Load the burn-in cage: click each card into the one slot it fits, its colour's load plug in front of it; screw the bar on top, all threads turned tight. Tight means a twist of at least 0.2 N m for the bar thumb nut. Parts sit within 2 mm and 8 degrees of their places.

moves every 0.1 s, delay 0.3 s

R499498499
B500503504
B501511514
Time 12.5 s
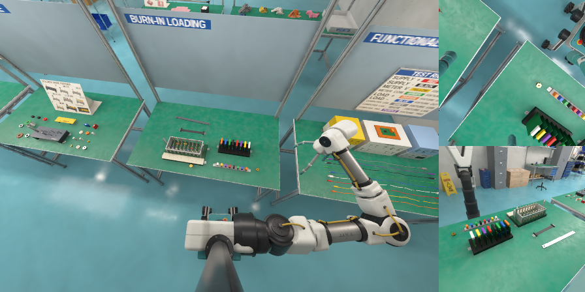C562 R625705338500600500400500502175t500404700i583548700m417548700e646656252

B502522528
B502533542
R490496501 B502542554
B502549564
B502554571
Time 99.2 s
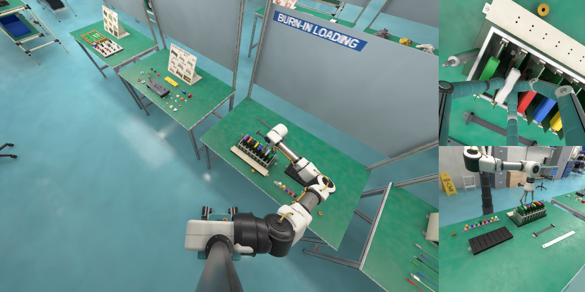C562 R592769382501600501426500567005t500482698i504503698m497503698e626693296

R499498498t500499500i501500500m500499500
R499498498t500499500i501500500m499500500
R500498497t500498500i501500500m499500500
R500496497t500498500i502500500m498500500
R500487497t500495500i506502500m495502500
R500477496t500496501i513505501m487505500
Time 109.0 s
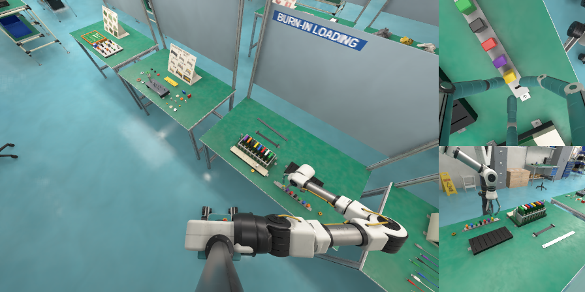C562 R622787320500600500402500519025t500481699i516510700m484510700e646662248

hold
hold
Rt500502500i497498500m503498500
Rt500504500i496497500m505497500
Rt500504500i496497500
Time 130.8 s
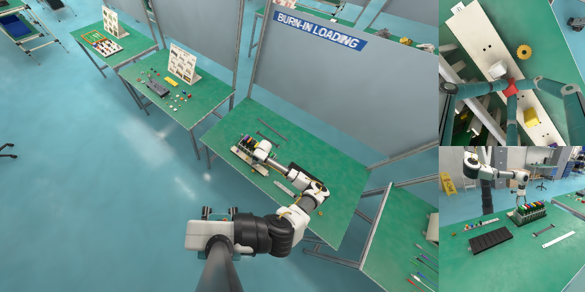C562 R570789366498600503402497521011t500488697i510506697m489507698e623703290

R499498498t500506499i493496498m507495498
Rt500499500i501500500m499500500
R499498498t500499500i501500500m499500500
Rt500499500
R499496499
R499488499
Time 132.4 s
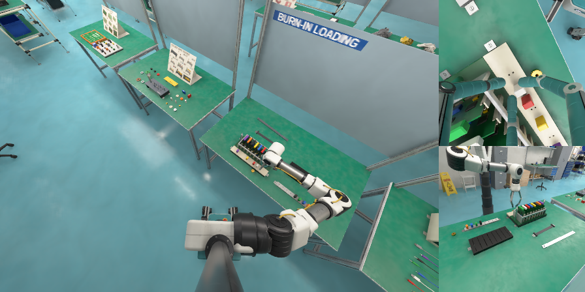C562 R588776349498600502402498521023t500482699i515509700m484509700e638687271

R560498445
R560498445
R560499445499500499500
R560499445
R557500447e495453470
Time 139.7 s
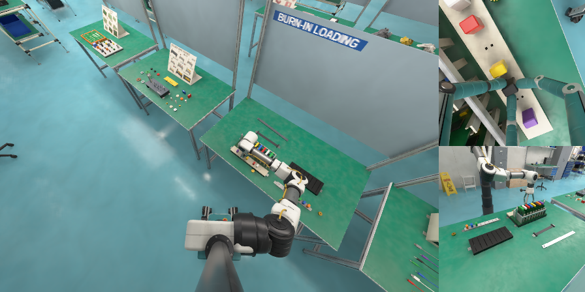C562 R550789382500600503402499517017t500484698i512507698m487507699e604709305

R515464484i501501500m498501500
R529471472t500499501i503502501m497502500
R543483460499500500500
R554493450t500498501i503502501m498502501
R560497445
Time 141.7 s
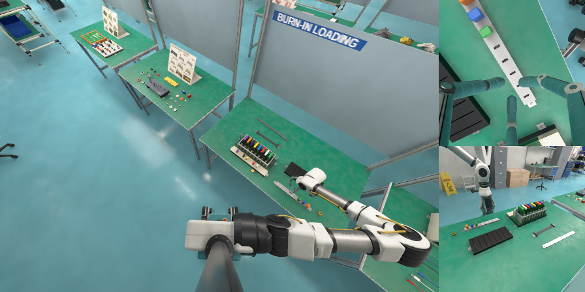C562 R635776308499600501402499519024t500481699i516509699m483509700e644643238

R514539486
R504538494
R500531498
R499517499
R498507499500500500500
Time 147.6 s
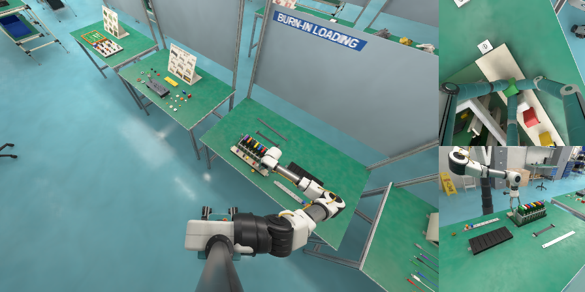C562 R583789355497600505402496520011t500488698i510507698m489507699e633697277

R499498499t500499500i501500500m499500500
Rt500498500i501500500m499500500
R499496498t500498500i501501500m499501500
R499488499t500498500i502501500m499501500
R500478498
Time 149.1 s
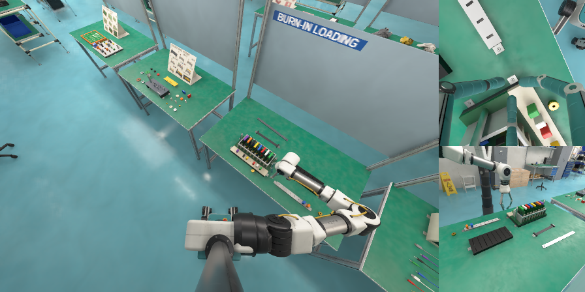C562 R606776334498600503402497519025t500481700i516510700m484509699e645670255

R560499445498500499500e496446469
R560498445e493453474
R560498446e492460477
R557500447499500499500
R549507454
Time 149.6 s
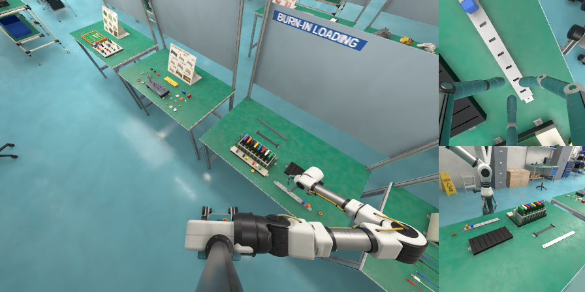C562 R632776311499600501402499519025t500481700i516510700m484509699e645644240

R539516464499500499500
R524529477499500499500
R512537488
R503537494
R500529498
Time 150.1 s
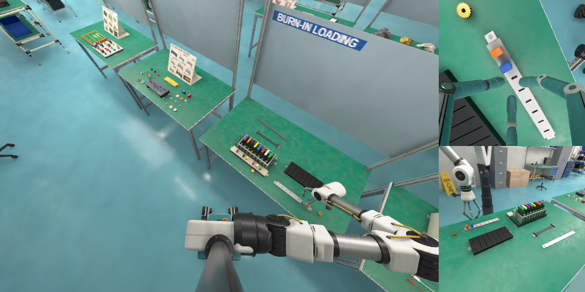C562 R653781293499600501402499519025t500481700i516510700m484509699e643636236

R499516499
hold
hold
R498499499
hold
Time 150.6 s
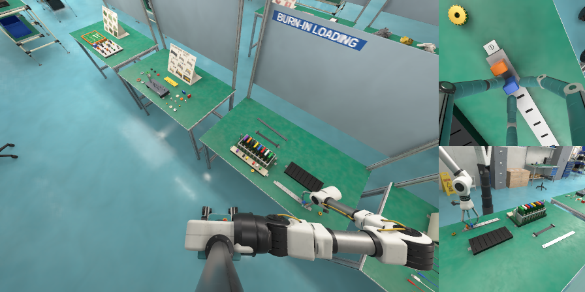C562 R654793292500600500402500519025t500481700i516510700m484509699e644644239

hold
hold
R498499500
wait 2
Rt500505500i495497500m504498500
hold
Rt500505500i495497500m504498500
Rt500501500i499499500m504497500
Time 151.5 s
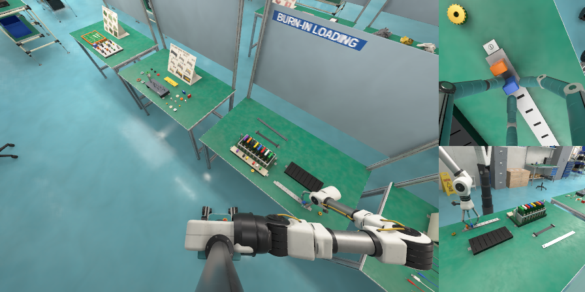C562 R654793292500600500402500519022t500483700i515509700m485509699e644644239

Rt500505498i494496497m505497498
Rt500514495i482489492m516491493
Rt500519493i477486489m521488490
hold
R499493499i479487491m520487491
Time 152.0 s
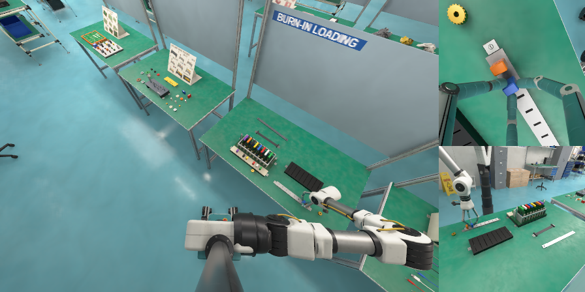C562 R654793292500600500402500519014t500487699i511507699m488507699e644644239

R499483500
R497469501
R494456503
R485454510
R473463521
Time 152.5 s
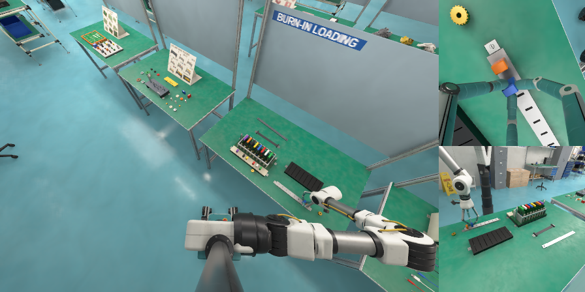C562 R654788292500600500402500519012t500487699i510506699m489507699e644641238

R459478534
R446490546
R439497553
R435499557
R434499558i481487492
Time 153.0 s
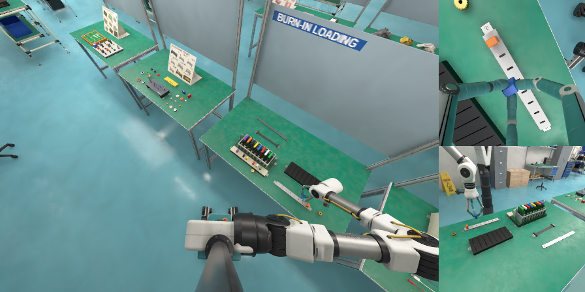C562 R642775303500600500402500519012t500487699i509507699m489507699e643637237

R433498558
R433498557
R434498557e491571547
R434498557
R434498558
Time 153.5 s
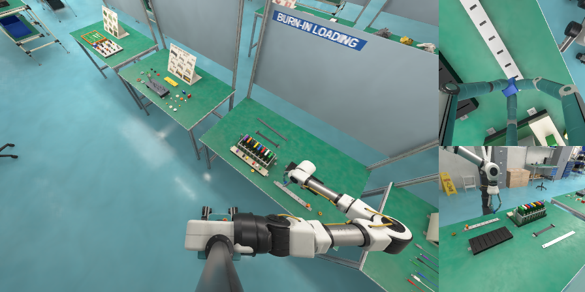C562 R613775327500600500402500519012t500487699i510507699m489507699e645663250

R434499557
R433499556
R435498555
R437498553
R446503546
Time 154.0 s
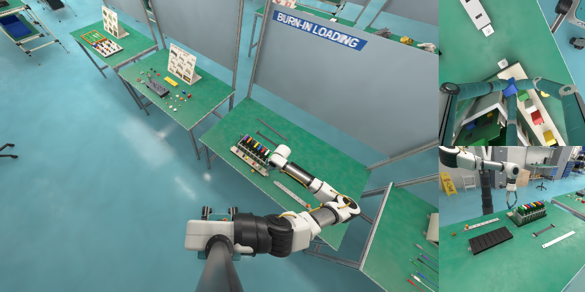C562 R585775352500600500402500519012t500487699i510506699m489507699e634692275

R457513535
R472521522
R486524511
R495520503
R498512499m521486490
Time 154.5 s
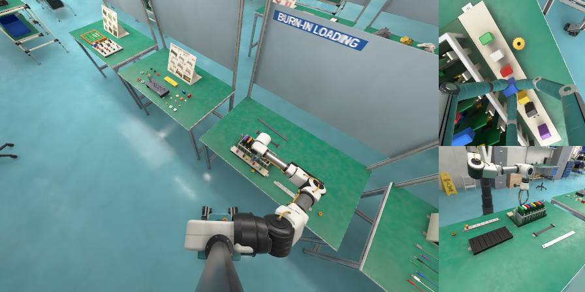C562 R564779369500600499402500519012t500487699i510507699m489507699e618704295

hold
R499500499501500500500
hold
hold
R500503499503501501500
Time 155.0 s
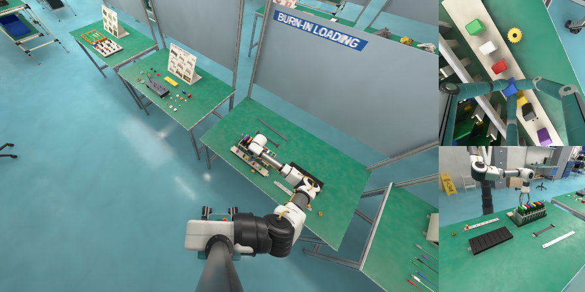C562 R563784371500600500402500519012t500487699i510506699m489506699e616707296

R500507498504503502500
R500511497504503502500
R499512497
R498513499
R499516499t500519493i479484490m524485489
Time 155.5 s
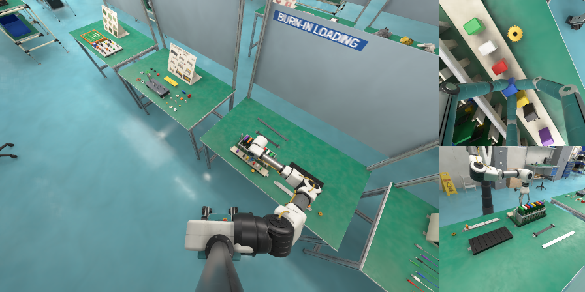C562 R563787371498600503402498521012t500487699i509506699m489506699e617708293

R499516498t500521492i474484487m526484488
Rt500523491i471482485m529482485
Rt500521492
hold
hold
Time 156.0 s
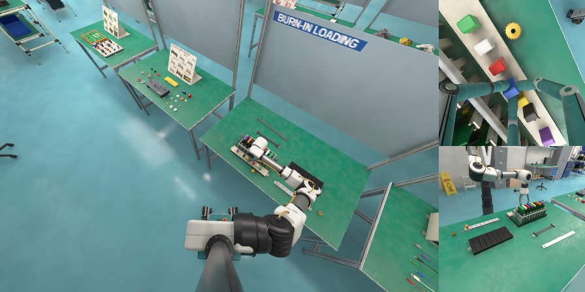C562 R564788373498600506402497522011t500490697i508508698m489508699e618709294

R501508497
R501502497
R500496497
R500492497
R499492497
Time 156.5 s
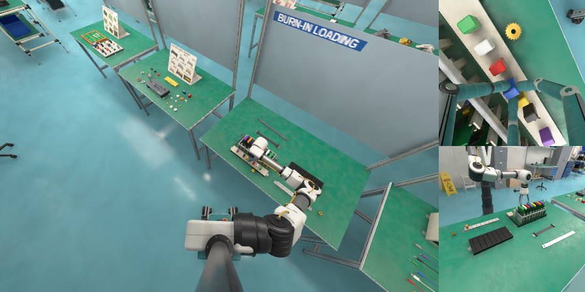C562 R564787372498600505402497522011t500490697i508508698m489509699e618708294

R499493498t500519493i476484488m526485488
Rt500515495i481487491m521488491
Ri481486491
hold
hold
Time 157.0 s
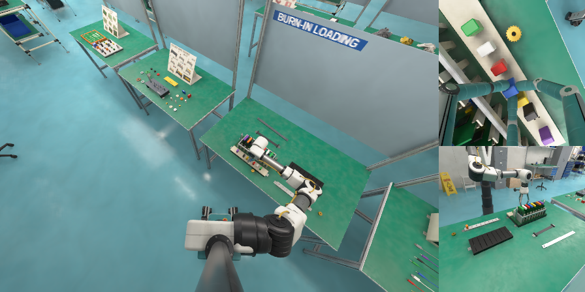C562 R563785371498600504402497522011t500489698i508508698m488508699e617707293

R499500498503498503500
R500502496506497505500
R501502496506497505500
hold
hold
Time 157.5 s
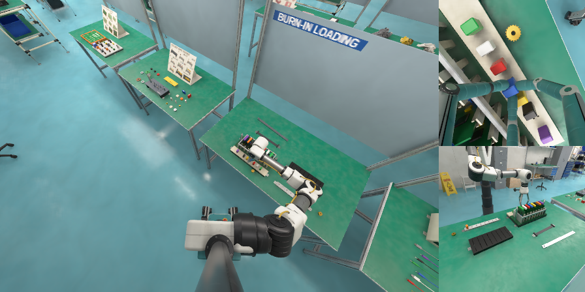C562 R563786370495600507402494520012t500489698i509507699m488508699e619707290

hold
hold
R499500498
R499502498500501500500
R499504498
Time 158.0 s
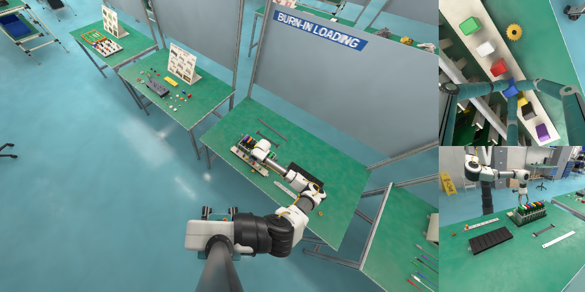C562 R563786370492599510402491518012t500489698i509507699m488508699e621707288

R498504499
R499503499t500517494i481487492m520488492
R499502499t500519493i478485490m523486490
Rt500521491i475483488m526484488
Rt500524490i472482485m529482486
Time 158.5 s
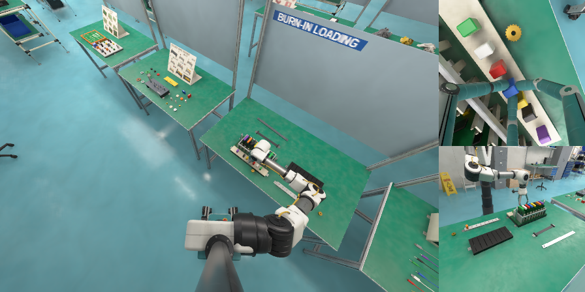C562 R563787370492599510402490519012t500489698i509507699m488508699e621708288

hold
Rt500523491
R499502499i473481486
hold
R500503499
hold
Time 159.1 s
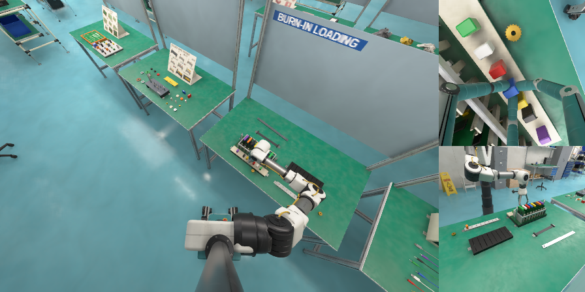C562 R563788370492599510402490519011t500490697i508508698m488508699e621708288

hold
R500505499
R500509499
R499511499
R500512498
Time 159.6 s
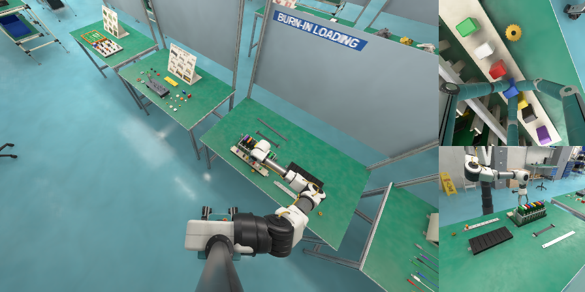C562 R563788371492599510402490519011t500490697i508508698m489508699e621708288

R500512498
hold
Rt500521492i472481485m529481485
hold
hold
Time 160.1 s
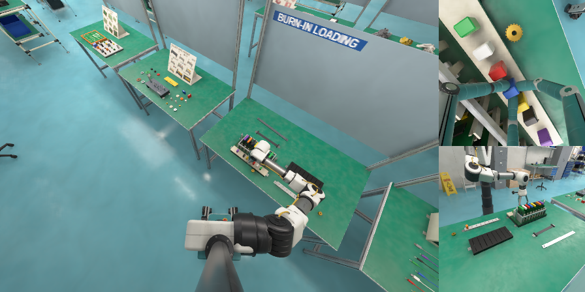C562 R564790371492599511402490519011t500490697i508508698m489509699e620708289

R499503498t500511496i486490494m515490494
R499499499t500501500i500500501m500500501
R499498499t500499500i501501500m500501500
R498498499t500499500i501501500m499501500
R498498499t500499499i501501499m499500499
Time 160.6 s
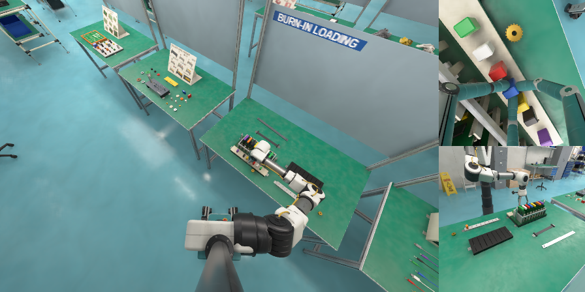C562 R564789371492599510402490519012t500489697i508508698m488508699e621708289

R497496499t500499500m498500500
R498487499t500499500i501500500
R500477498m499500500
R507468493e514482496
R515466485500500499500i502501500
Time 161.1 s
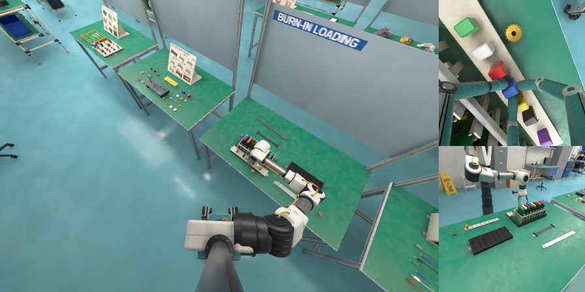C562 R563789370492599510402491519018t500486698i511510698m486510699e620708288

R530474472499500499500t500498501i504501501m499500500
R543485460498500499500t500497502i504500501
R554494451498500499500t500496502
R559497446498500499500
R561498444498500499500i501500500m499500500
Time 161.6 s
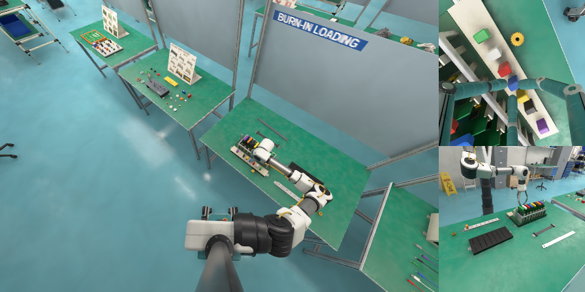C562 R570777364493599510402492519021t500485698i514510699m485510699e630699281

R561498443498500498500
R561498444498500498500
R561499443497500498500
R562499444
R562499444497500499500
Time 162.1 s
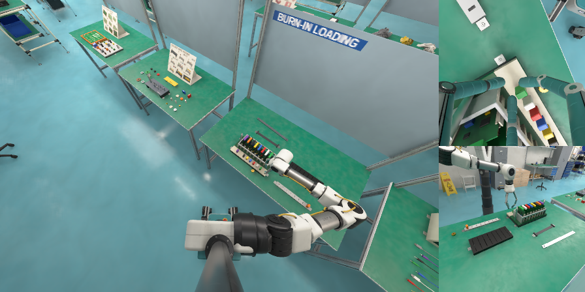C562 R596777342495600508402494520024t500482700i516510699m484510699e643676258

R562498444
R562498444498499499500e495443473
R562498444498499498500e493450476
R562498443498500498500
R561498443498500498500
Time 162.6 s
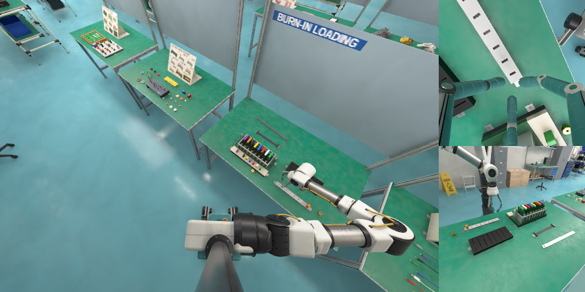C562 R623777318497600504402496520025t500482700i516510699m484510699e645647242

R560500445498500498500
R552506452498500498500
R542513461498500499500
R527527474
R515537485
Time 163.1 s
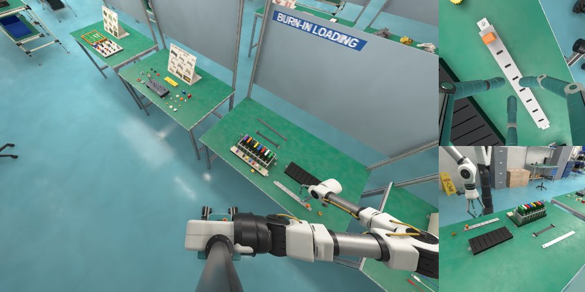C562 R650777295499600502402499519025t500482700i516510699m484510699e642631236

R505537494
R501530497
R499517499
R498507499500500499500
hold
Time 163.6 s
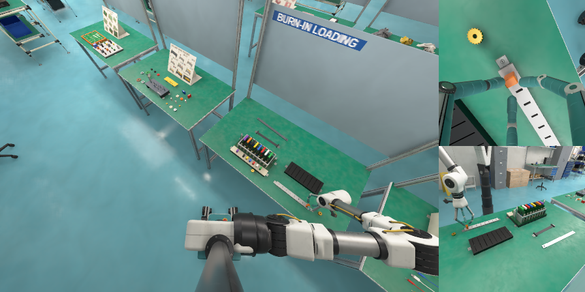C562 R660790286499600500402499519025t500482700i516510699m484510699e643639239

hold
hold
Rt500505500i496497500m503498500
hold
Rt500505500i496498500m503498500
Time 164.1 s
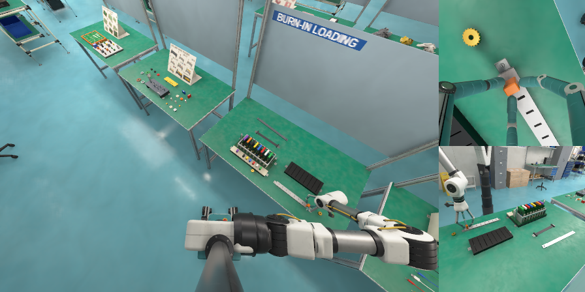C562 R661793286500600500402500519025t500482700i516510699m484510699e644641240

Rt500506500i496498500m503498500
Rt500501500i499499500m500499500
Rt500508497i490493496m510494497
Rt500516493i480488491m520488491
Rt500522490i473484486m528484486
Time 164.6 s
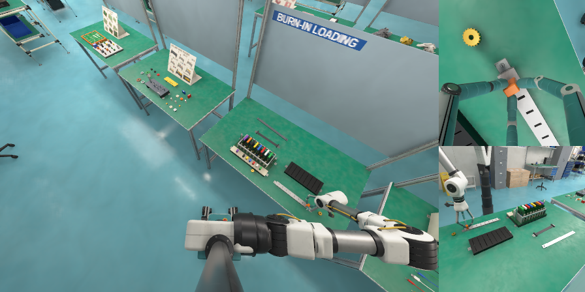C562 R661793286500600500402500519016t500487700i512508700m486508700e644641240

R498494500
R498484500i474484487m527483487
R497470501t500521492i474484487m527482486
R495457502i473484487
R488455508t500521491i472484486m528481485e492474488
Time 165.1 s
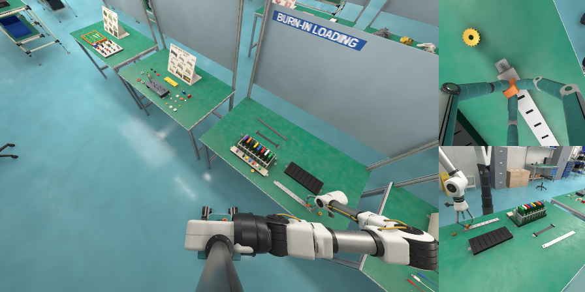C562 R660792286500600500402500519011t500490698i510506698m488508699e643640239

R477462517t500522491e495486491
R464476529
R452488541
R443496549
R438499554
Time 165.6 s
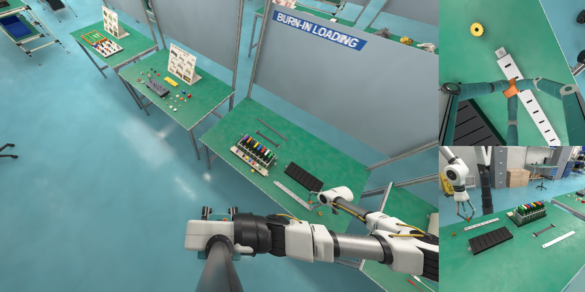C562 R654776292500600500402500519011t500490698i510506698m488508699e641630235

R437499555
R437498555
R437498555
R437499554
R437499554
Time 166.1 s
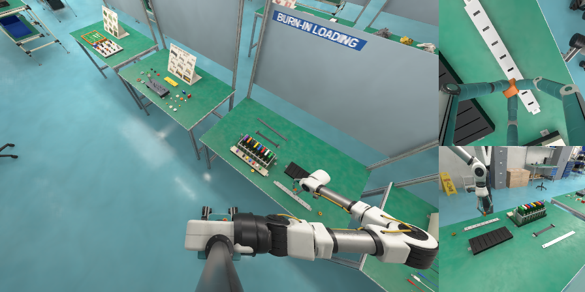C562 R629775314500600500402500519011t500490698i509506698m488508699e645646242

R438498554t500521492m529480485
R437498555501500500500
R437498554e476566553
R437499554e470559556
R437498554e464551560
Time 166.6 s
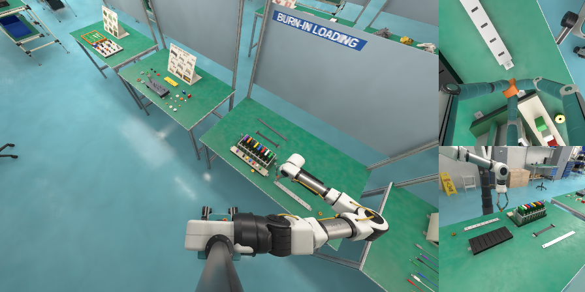C562 R602775337500600500402500519011t500490698i509506698m488508699e643678259

R437498554e458544561
R437498554e454537561
R437498554e450529560
R437499554
R439498552
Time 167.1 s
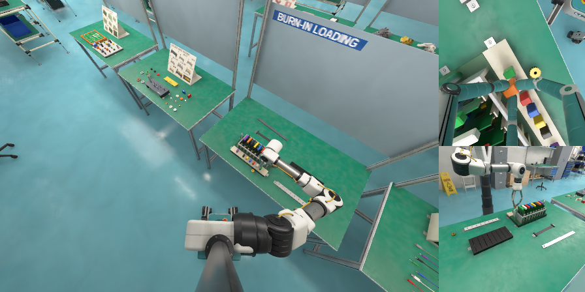C562 R575775360500600500402500519011t500489698i509506698m488508699e626701284

R442499549
R451504542
R462514531
R476521519
R488523509
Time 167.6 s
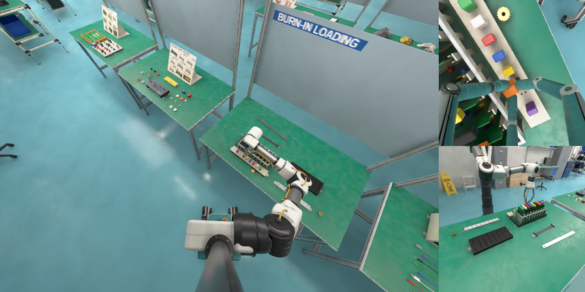C562 R550775382500600500402500519011t500489698i509506698m488508699e603708307

R496519502
R499511499
Ri473484487m529479484
hold
hold
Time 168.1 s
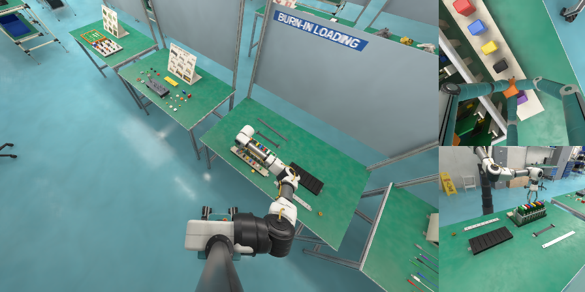C562 R545784387500600500402500519011t500489698i509506698m488508699e596711311

hold
hold
hold
R500498499
hold
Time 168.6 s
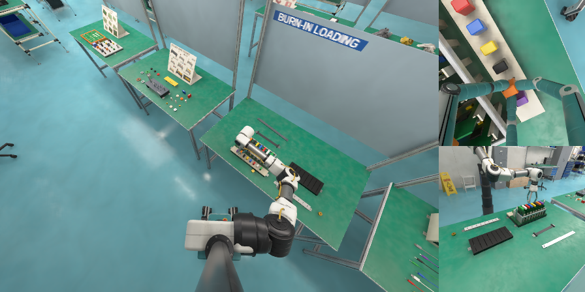C562 R545784387500600500402500519011t500489698i509506698m488507699e596711310

hold
Rt499521492i475483487m530481484
R499499499
hold
R498501498501500500500
R497504496504499500500
R497507496505499500500
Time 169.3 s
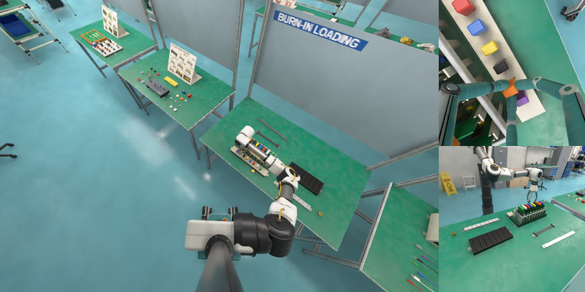C562 R545784387500600500402500519011t500489699i509506698m488507699e596711310

R498509496
R498510498
R499510499
R499511499
R499513499
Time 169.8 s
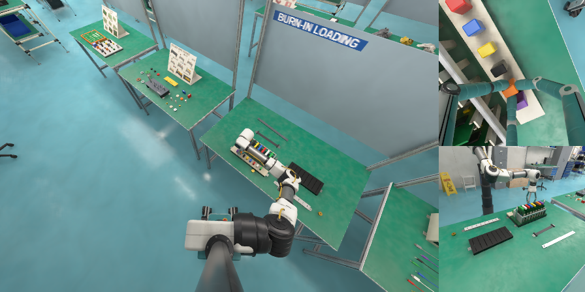C562 R544787387500600505402499518011t500489698i509506698m488507698e597713308

R499514499
hold
Rt500523490i473484486m528484486
hold
hold
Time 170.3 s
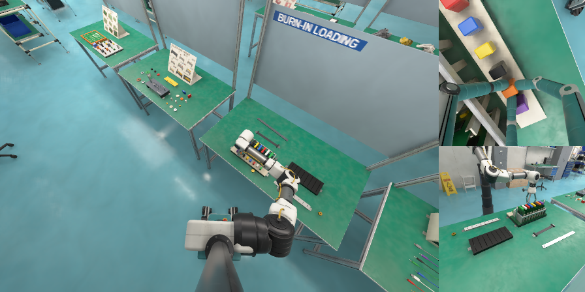C562 R544790388500600506402499518011t500488699i509505698m488506698e597714309

hold
R499503499t500512496i486492494m515492494
R499499499t500500501i500500501m500500501
R499498499t500499500i501500500m499500500
Rt500499500i501500500m499500500
Rt500499499i501500499m499500499
R499497498
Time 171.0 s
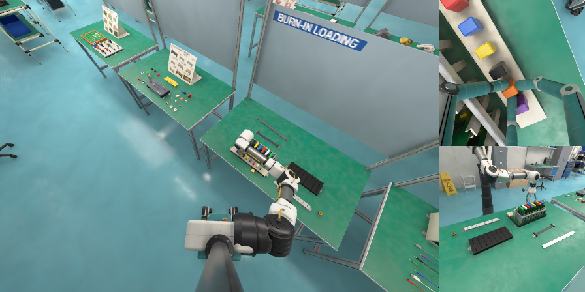C562 R544789388500600505402499518014t500487698i510507698m487508699e597714309

R499489498
R499479499
R499464499
R499453499t500499501i502501501m500500501
R499443499t500497501i503502501
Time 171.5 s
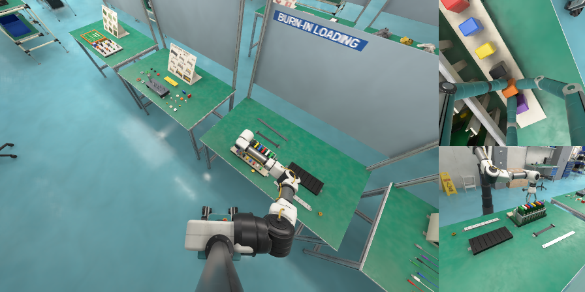C562 R544788387500600505402499518017t500486698i511507697m485508698e597713308

R499439499t500497501i504502501m499501501
R499440499t500497501i503501501
R499445499i502501501e506477512
R499456499e508475511
R499468499e509474509
